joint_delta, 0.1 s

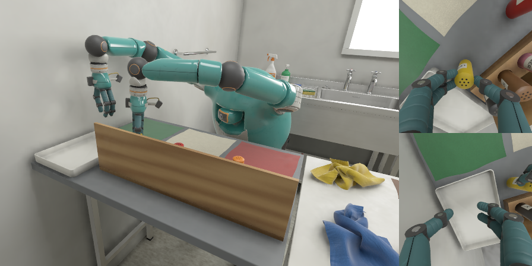R joints 141 57 -106 57 119 -94 -65, 638 -243 141, -2 -1 -100, -2 100 -1, 44, tips 0 -31 146, 12 29 147, -12 30 147. L joints 139 22 -95 50 -65 85 113, 595 -79 84, 5 -3 -100, 54 84 0, 28, tips 0 22 145, 12 -22 146, -12 -23 147. Torso joints 357. Base. Camera 1008 612 425, -68 -63 -38, -70 72 5

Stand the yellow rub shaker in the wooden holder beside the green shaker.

R500500500501500500500501t500500500i500500500m500499500 L511506505499505513498485t500489497i500507498m500510497 B500500500
